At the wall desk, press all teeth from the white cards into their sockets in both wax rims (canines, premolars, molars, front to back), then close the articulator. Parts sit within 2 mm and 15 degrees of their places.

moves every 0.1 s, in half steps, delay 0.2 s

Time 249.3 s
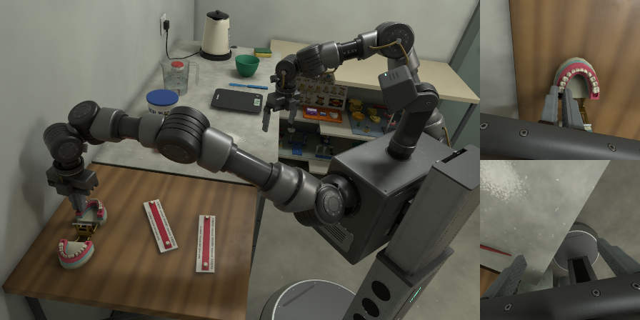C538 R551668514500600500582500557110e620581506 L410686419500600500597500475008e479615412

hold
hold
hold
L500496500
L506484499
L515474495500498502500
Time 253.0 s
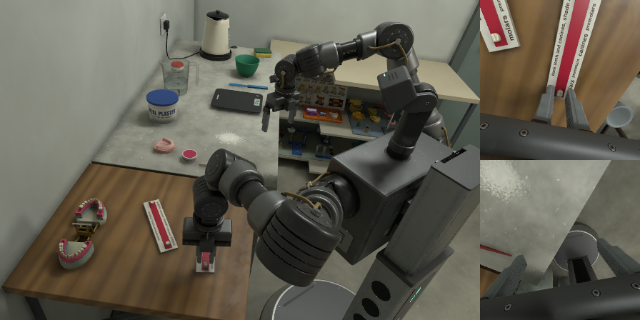C538 R551668514500600500582500557110e620581506 L497690385500600500600500503018e530606334

hold
hold
L500498500500500500494
hold
L500498500500500500494
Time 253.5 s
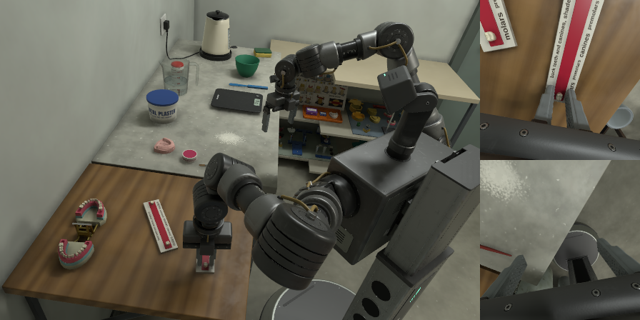C538 R551668514500600500582500557110e620581506 L497692385500600500600500504018e530607334

L500500500500500500496
hold
L500500500500500500496
L502500500500500500497
hold
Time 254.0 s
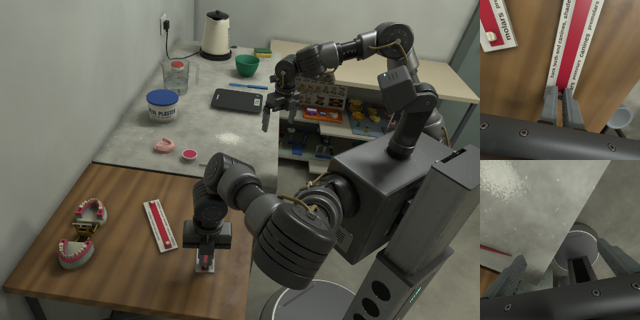C538 R551668514500600500582500557110e620581506 L497691385500600500600500504009e530607334

hold
L500500502500500500497
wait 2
L500500500
hold
L498492500
L496478501500502500500
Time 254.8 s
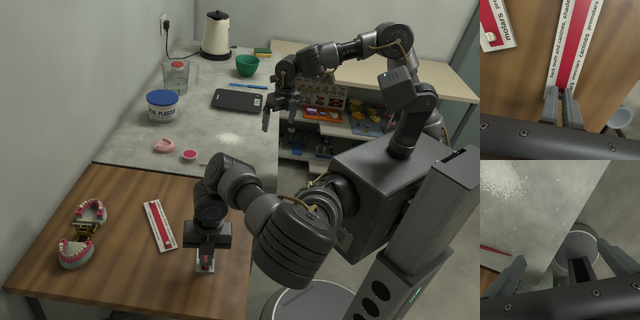C538 R551668514500600500582500557110e620581506 L497691385500600500600500504008e530607334

L486462501
L468448503500504500500
L440444507500504500500
L412450511500506500500
L392462511500506500500
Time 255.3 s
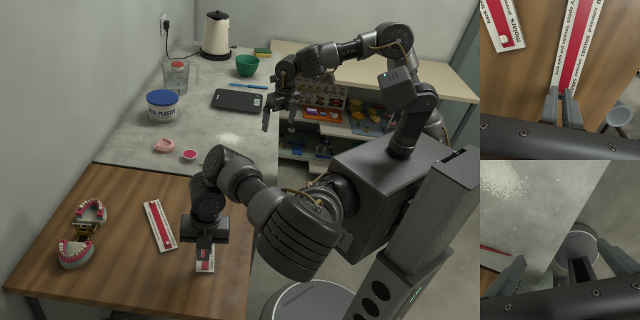C538 R551668514500600500582500557110e620581506 L491682385500600500600500501008e530601338

L386474512500506500500e443466568
L382484511500506500500e443462580
L382490511500506502500e438472581
L380496512500506502500
L378500512500506502500
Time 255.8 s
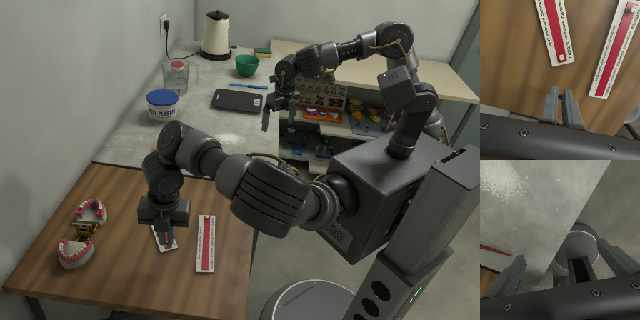C538 R551668514500600500582500557110e620581506 L464676388501600500600499497008e516594355

L378504512
L380504512498504502500
L388504512498506502500
L404504508
L424504506500506502500
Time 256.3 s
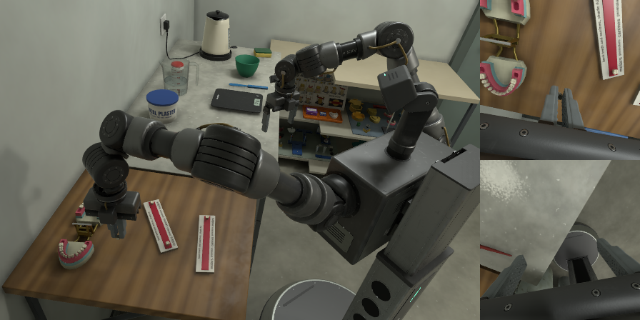C538 R551668514500600500582500557110e620581506 L438676390501600500600499493008e498597376

L446502504
L466500503500504502500
hold
hold
hold
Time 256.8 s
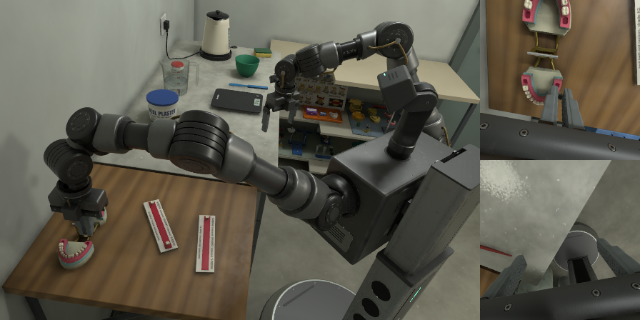C538 R551668514500600500582500557110e620581506 L423677392500600500599500489008e490601388

hold
L500518500
L500534500
L502540500
L502532498
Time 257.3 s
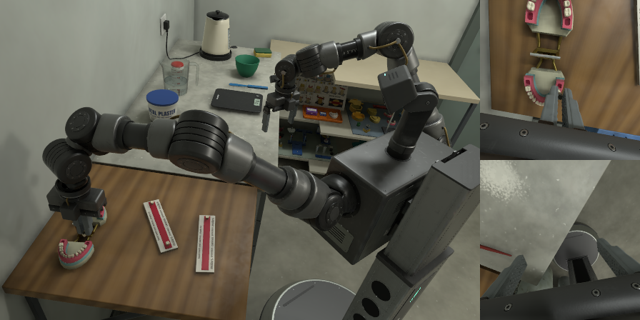C538 R551668514500600500582500557110e620581506 L423679392500600500599500489008e489602386

L500522500
L500514500
L500512502
L502510500
L502508500
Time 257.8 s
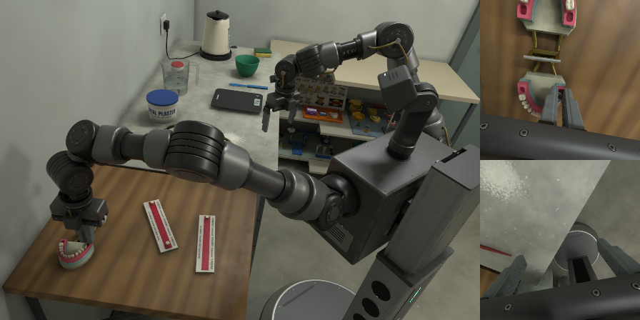C538 R551668514500600500582500557110e620581506 L423685392500600500599500489008e488605384

hold
hold
L500508500500498498510
hold
hold
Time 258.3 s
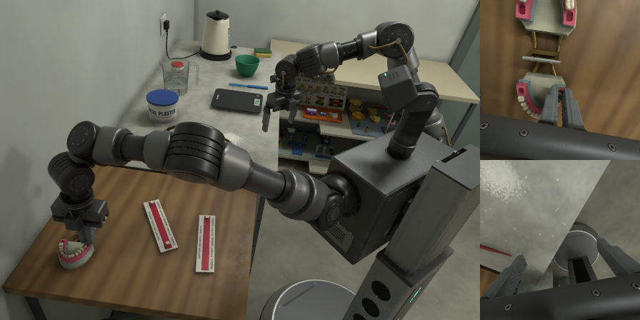C538 R551668514500600500582500557110e620581506 L423685392499600500599500489008e488605384

hold
L504492499
L508476500500496500500
L521462504500490502500
L541456508500482502500
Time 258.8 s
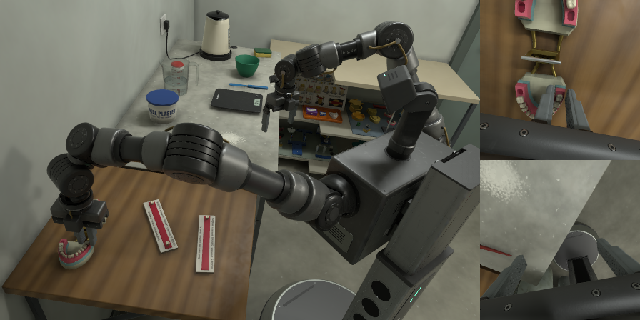C538 R551668514500600500582500557110e620581506 L424685392500600500600500490018e488605384

L566458510500476500500
L591464513500472498500
L606474516500472498500e563468429
L612486519500472500500e564476427
L614498518500474500500e558488428
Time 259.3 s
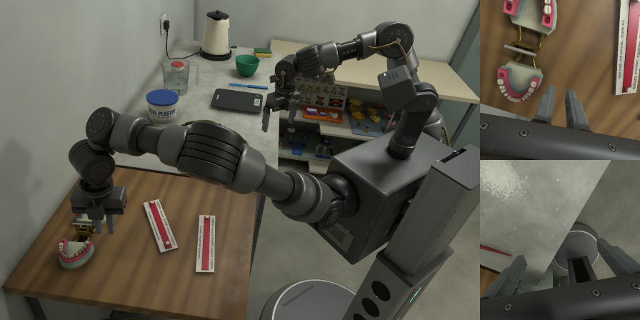C538 R551668514500600500582500557110e620581506 L440676395500600500600500509018e499597372

L614508518500474498500
L604516517502474498500e541504444
L589524514502472498500e537498461
L566528510502474498500e524500477
L542528507500476498500
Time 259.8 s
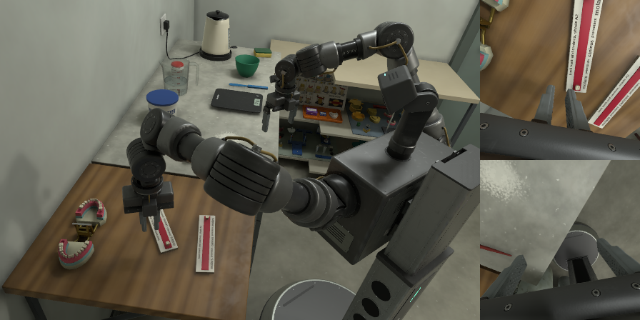C538 R551668514500600500582500557110e620581506 L466679399499600500594501533018e511596357

L522522506500484498500
hold
hold
hold
hold
